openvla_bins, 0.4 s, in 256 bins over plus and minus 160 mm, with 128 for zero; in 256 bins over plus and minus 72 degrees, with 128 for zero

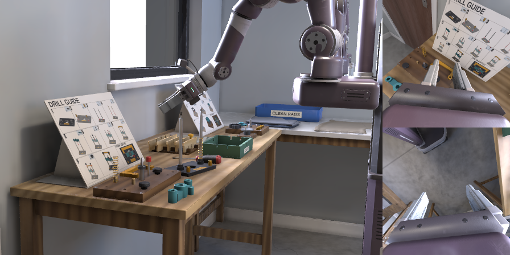R 611 -187 2013, -2 99 15, -81 -11 58, 94. L -90 -65 1559, -82 57 -1, -12 -15 98, 36. Base. Camera 407, 2 -99 -15

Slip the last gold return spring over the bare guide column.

127 128 128 128 128 128 255 66 175 73 128 108 126 99 128 128 128
